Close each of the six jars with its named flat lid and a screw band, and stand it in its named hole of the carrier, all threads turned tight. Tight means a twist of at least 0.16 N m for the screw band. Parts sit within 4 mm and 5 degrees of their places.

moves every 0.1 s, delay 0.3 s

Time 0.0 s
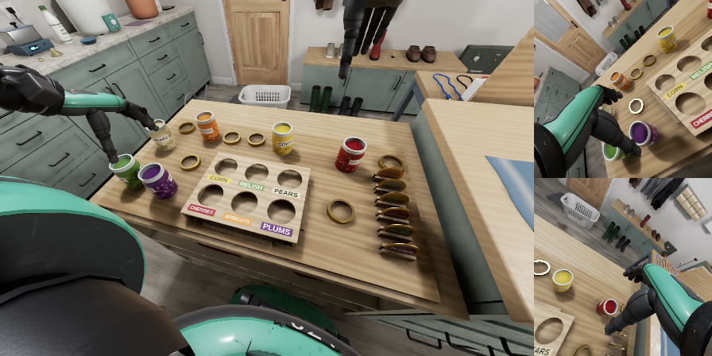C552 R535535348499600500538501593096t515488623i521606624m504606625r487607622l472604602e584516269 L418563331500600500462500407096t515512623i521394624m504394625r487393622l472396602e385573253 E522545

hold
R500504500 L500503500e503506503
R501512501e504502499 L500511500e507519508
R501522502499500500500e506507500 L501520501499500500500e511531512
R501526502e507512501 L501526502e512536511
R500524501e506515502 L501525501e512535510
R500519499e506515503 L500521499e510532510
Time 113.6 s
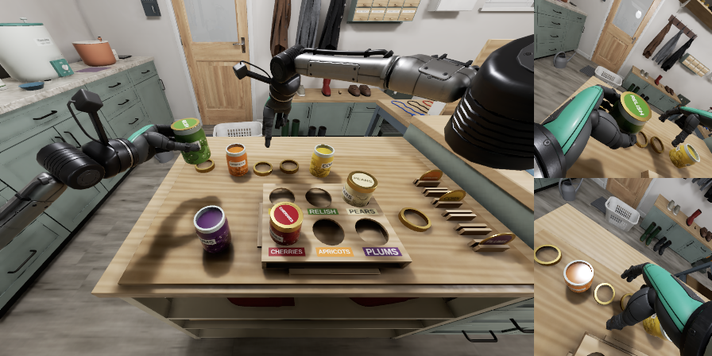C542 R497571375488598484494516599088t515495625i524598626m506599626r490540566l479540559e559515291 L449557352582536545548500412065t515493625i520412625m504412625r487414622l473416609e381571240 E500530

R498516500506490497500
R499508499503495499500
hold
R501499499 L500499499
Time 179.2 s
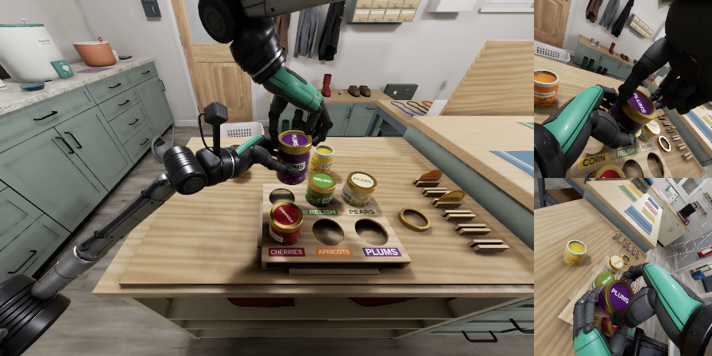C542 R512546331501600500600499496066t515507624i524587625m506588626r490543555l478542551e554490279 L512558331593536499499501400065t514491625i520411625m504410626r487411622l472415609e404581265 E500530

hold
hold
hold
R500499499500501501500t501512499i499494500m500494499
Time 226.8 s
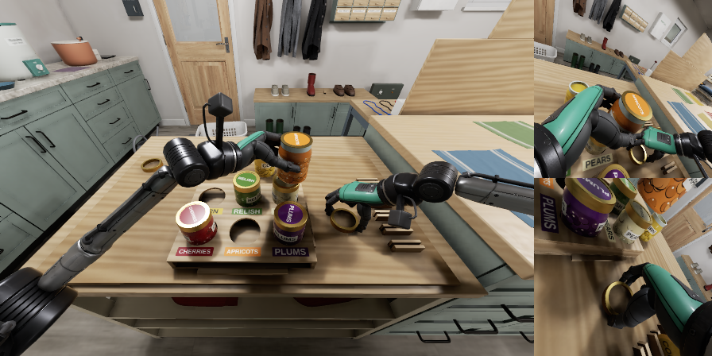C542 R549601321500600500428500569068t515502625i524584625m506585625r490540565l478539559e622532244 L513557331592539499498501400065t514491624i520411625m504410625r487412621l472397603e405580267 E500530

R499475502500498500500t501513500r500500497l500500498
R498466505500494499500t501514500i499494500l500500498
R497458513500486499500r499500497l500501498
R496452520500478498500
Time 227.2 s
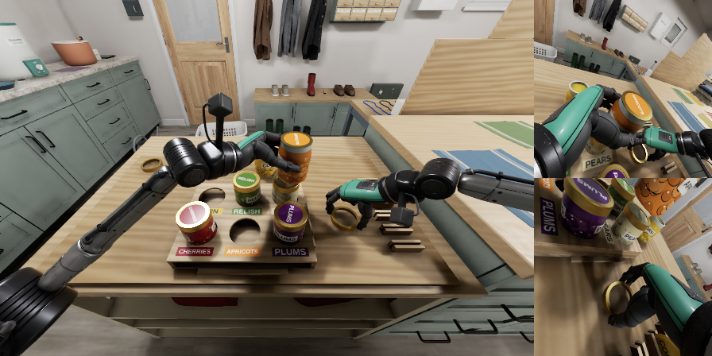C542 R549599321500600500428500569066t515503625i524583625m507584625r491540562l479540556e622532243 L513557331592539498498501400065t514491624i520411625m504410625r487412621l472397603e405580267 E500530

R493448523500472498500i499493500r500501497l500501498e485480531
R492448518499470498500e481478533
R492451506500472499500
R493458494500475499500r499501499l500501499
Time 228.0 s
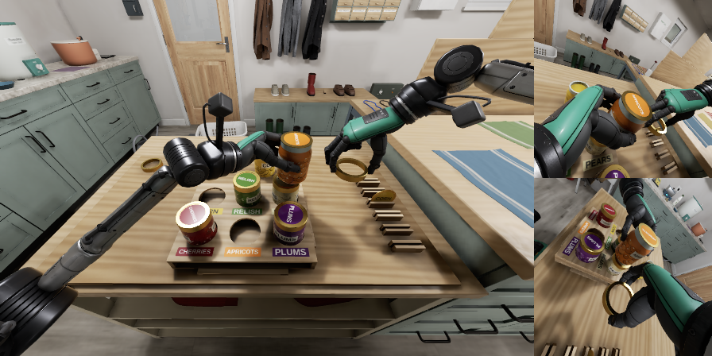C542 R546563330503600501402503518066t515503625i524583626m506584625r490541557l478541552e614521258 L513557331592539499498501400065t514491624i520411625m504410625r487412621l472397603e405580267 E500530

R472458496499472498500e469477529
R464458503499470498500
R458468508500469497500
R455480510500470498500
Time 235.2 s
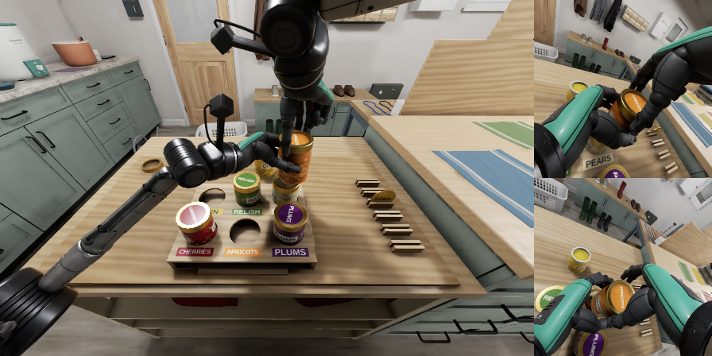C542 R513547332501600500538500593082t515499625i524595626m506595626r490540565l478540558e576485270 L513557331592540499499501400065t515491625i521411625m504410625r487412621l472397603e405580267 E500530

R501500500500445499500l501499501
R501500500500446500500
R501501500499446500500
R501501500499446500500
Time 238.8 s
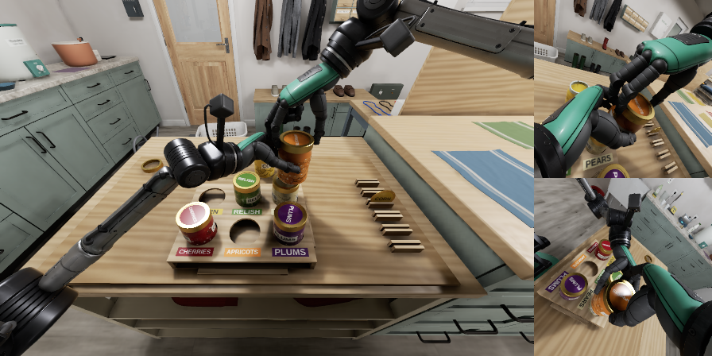C542 R513547332503600497400503506067t515506625i524587625m506587625r490540563l479539557e593516279 L513557331592540499498501400065t515490625i521410625m504410625r487412621l472397603e405580267 E500530

R499498499501550499500l500500498e496469486
R499498500501550499500
R499498500501551499500r500501497l500501498
R499499500501551500500e470470502
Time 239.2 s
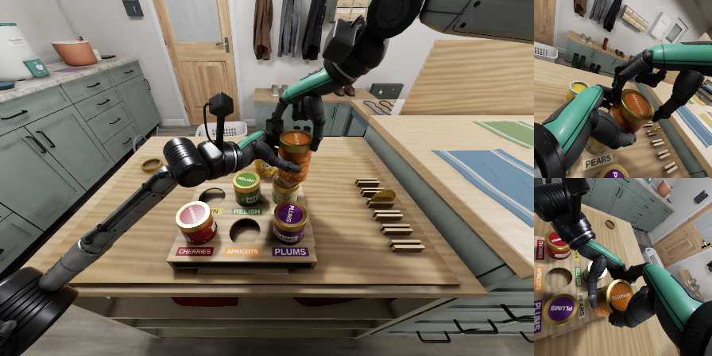C542 R513547332502600497430503571066t515506624i524586625m506587625r490540560l479539554e600507270 L513557331592540499498501400065t515490625i521410625m504410625r487412621l472397603e405580267 E500530

R499499500501551500500
R499499500501551499500e456473507
R499499500501551499500t502514500r499501499l500501499
R499498499501552499500e449484510
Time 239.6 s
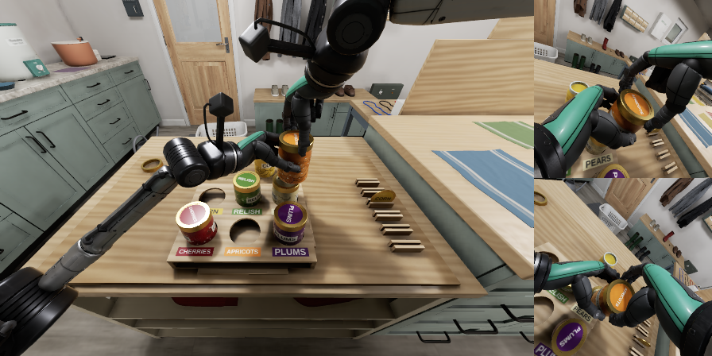C542 R513547332502600497494503600066t514505625i524586625m506587625r490541557l479540552e592495268 L513557331592540499499501400065t515490625i521410625m504410625r487412621l472397603e405580267 E500530

R499499499500552499500
R499499499500551498500r500502499l500501499
R500500499500549499500e456503512
R500499499500545499500
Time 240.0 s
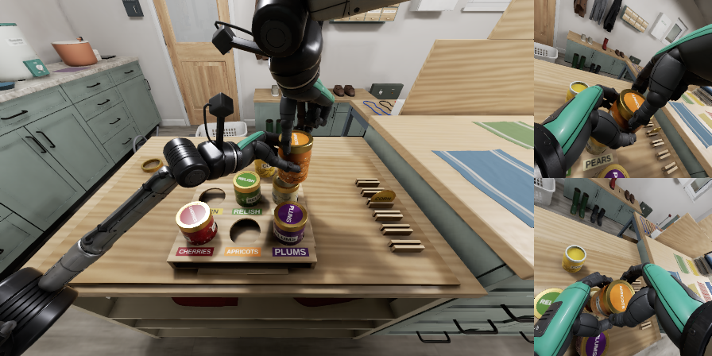C542 R513547332501600498562501579066t515505625i524586626m506586625r490541556l478541551e574486272 L513557331592540499499501400065t515490625i521410625m504410625r487412621l472397603e405580267 E500530

R499499499500535499500
R499499499500524499500
R500499499499513500500 Lt500469494m501511499
R500499499499505500500 L500499499
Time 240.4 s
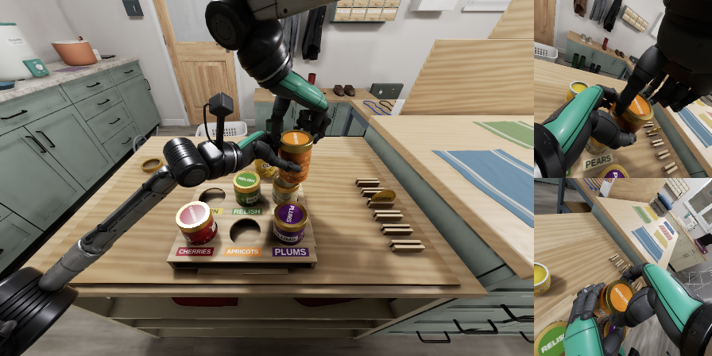C542 R513547332502600498597499524066t515505625i524586626m506586625r490543556l478542550e557487276 L513557331592540499499501400065t515490625i521410625m504410625r487412621l472397603e405580267 E500530

hold
hold
hold
R500499499
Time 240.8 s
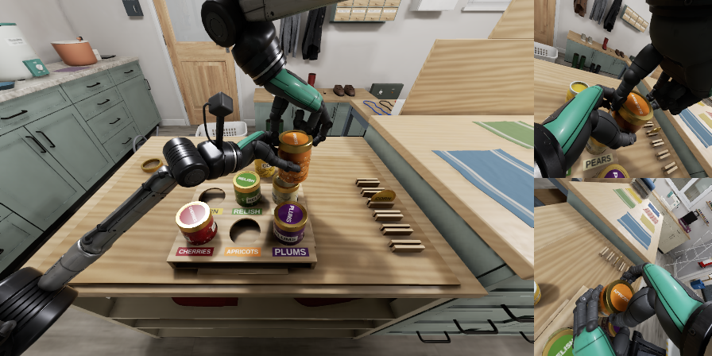C542 R513547332502600497600498508066t515505625i524586626m506586625r490543556l478542550e552489279 L513557331592540499499501400065t515490625i521410625m504410625r487412621l472397603e405580267 E500530

R500499499500503500500t502518499i499492500m500492499
R500499499500508500500t502519499i499491500
R500499499500514500500t502520499i499490500m500490499e491503502
R500499499500518500500
R500499499500519500500e488504502
R500499500500517500500e487501499
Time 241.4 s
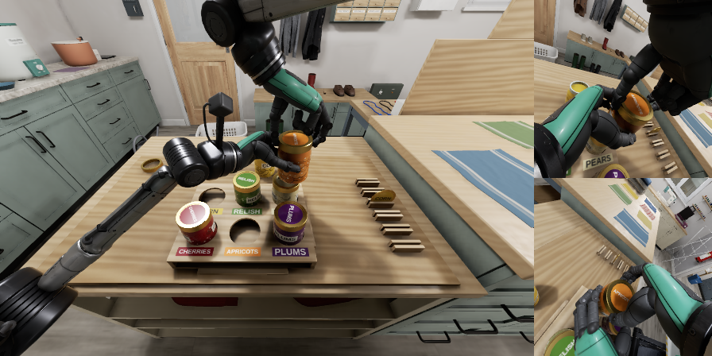C542 R513548332502600497600498500066t515506625i524586626m506587625r490543556l478542550e551490279 L513557331592540499499501400065t514490624i521410625m504410625r487412621l472397603e405580267 E500530

R500498500501511500500
R500498499501505500500
hold
hold
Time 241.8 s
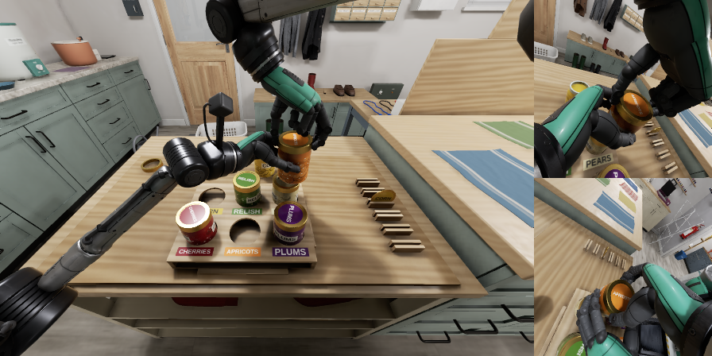C542 R513548332501600497597498476065t515506625i524586626m506586626r490543556l478542550e547491280 L513557331592540499499501400065t514490624i521410625m504410625r487411621l472397603e405580267 E500530

hold
R500499500500505500500e495499498
R500499499500509500500e491498497
R500498499500511500500e490498497 Lt503469494r501505500
R500498499500510501500
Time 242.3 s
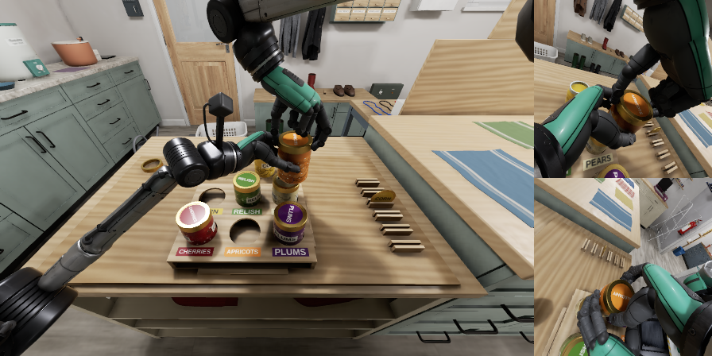C542 R513548332501600498596498473065t515506625i524586626m506586626r490543556l478542550e546491280 L513557331592540499498501400065t514490624i521410625m504410625r487411621l472397603e405580267 E500530

R500499500500507501500e494500499
hold
hold
R500498499t506519499i498490499
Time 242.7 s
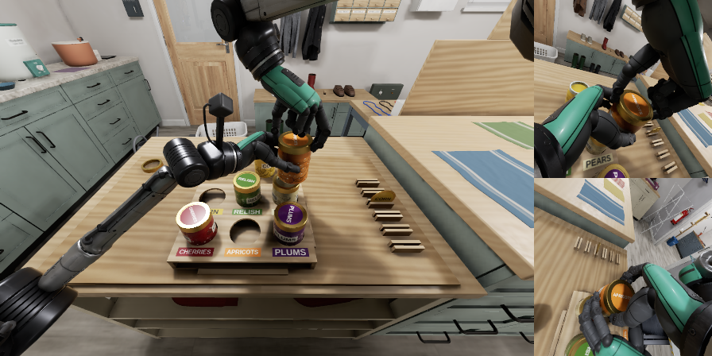C542 R513548332500600498592499461065t513506625i524586626m506587626r490543556l478542550e543491279 L513557331592540499498501400065t514490624i521410625m504410625r488411621l472397603e405580267 E500530

Rt504514500i499492500m500492499
R500498499500501500500t501505500i500497500m500497500
Rt499500500i500501500m500501500
R500499499500502500500t500499500i500501500m500501500
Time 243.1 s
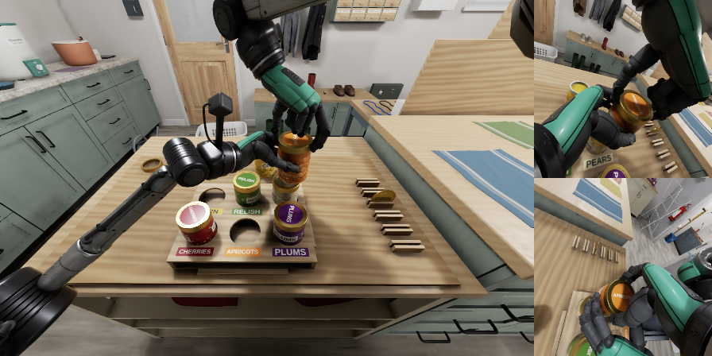C542 R513548332500600497591499459065t513506625i524586626m507587626r490543556l478542550e542490279 L513557331592540499498501400065t514490624i521410625m505410625r488411621l472397603e405580267 E500530

R500499499500500500500t500498500i500502500m500502500
R500500499501492499500t500498500i500502500m500502500e505499500
R499500499501481498500t501494500i499506500m500506500r500499501l500499501e512497499
R499499499501466498500i499506500m500506500r500499502l501497503e520492496
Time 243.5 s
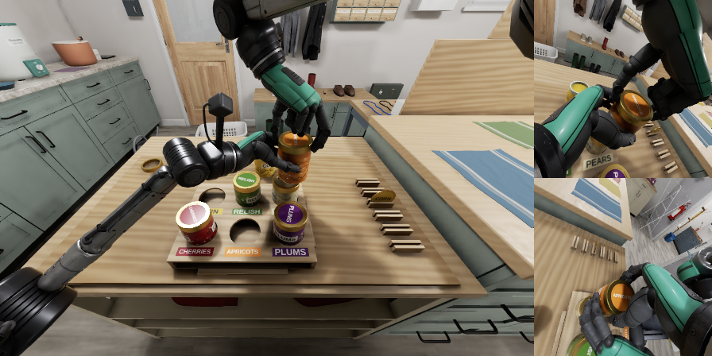C542 R513548332500600498591499458069t512504624i525588626m507589626r490543556l478542550e542490279 L513557331592540499498501400065t514490624i521410625m505410625r488411621l472397603e405580267 E500530

R499498500502454498500t502496500i499505500r500498506l500499504 Lt504469494m500511499
R499499499502448498500r500499504l501498504
R499499498502446498500r500497504l501499505
R500499498501446498500t501500500r500499505l501499504e549497492
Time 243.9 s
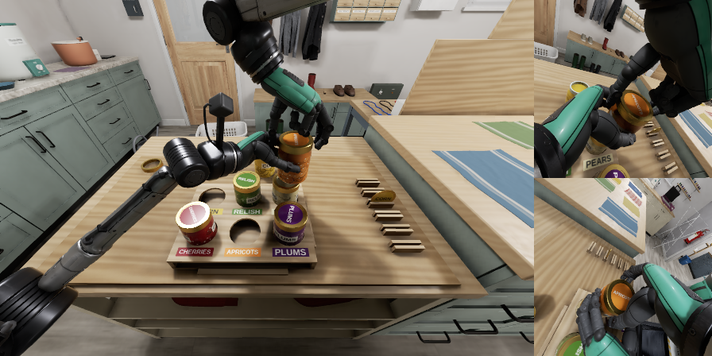C542 R513548332502600499600498492081t513499624i524594626m507594626r490542557l478540552e546489278 L513557331592540499499501400065t514490624i521410625m504410625r488411621l472397603e405580267 E500530

R500499499501446499500l500500503
R500500499500446499500l500500502
R500500499499446498500r500500502e551510487
R501500499499447497500r500500501
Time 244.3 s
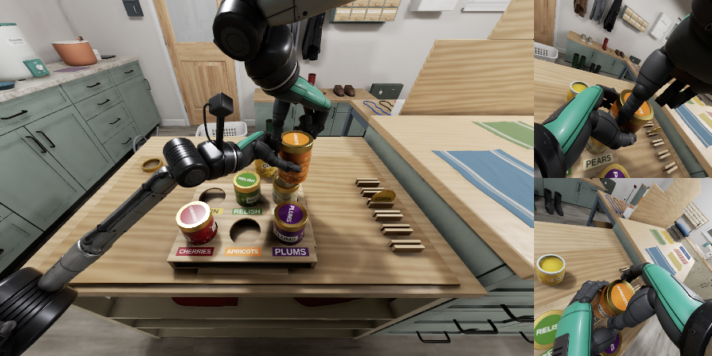C542 R513547332503600503577495564082t515498624i524595626m507595626r490540563l479539558e562484273 L513557331592540499499501400065t515490624i521410625m504410625r488412621l472397603e405580267 E500530

R501499499499450497500
R501500499500460498500e536520492
R501500500500471499500
R501500500499485500500
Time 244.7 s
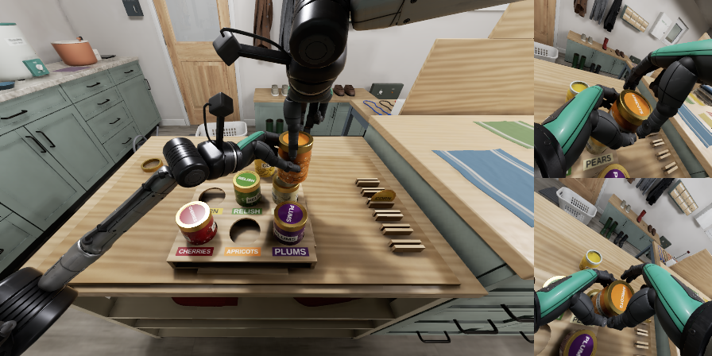C542 R512547332503600504510496599082t515498624i524595626m507595626r490540566l479539559e584488269 L513557331592540499499501400065t515490624i521410625m504410625r488412621l472397603e405580267 E500530

R500500500499495500500
hold
hold
R501500500499501501500t500503500i500499500m499498500
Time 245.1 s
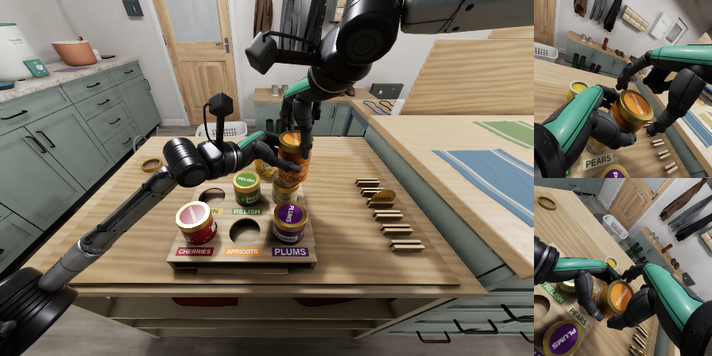C542 R513547332502600504475496597082t515498624i524595626m507595626r490540566l479539559e594495266 L513557331592540499499501400065t515490624i521410625m504410625r488412621l472397603e405580267 E500530

R501500500497501501500t500505500i500496500m499496500
R501500500496501501500
R501501500496501501500t500504500i500497500m500496500
Rt500504500i500497500m500496500 Lt502469494
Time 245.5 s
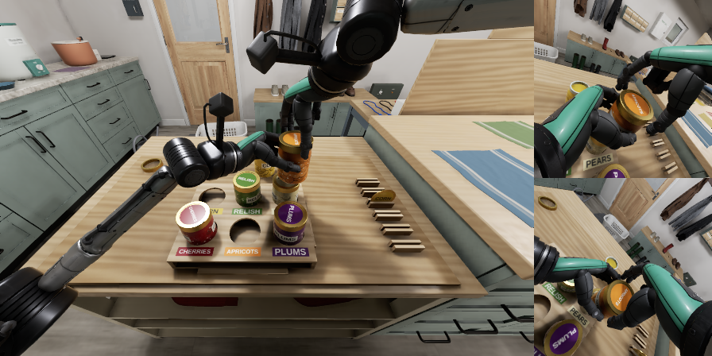C542 R513548332502600503475497597080t515500624i523594626m506594626r490540566l479539559e594495267 L513557331592540499499501400065t515490624i521410625m504410625r488412621l472397603e405580267 E500530

R500500499499501500500t500504500i500497500m500495500
R500499499500502500500t500499500i500496500m500495500
Rt500499500i500496500m500495499
Rm500500499
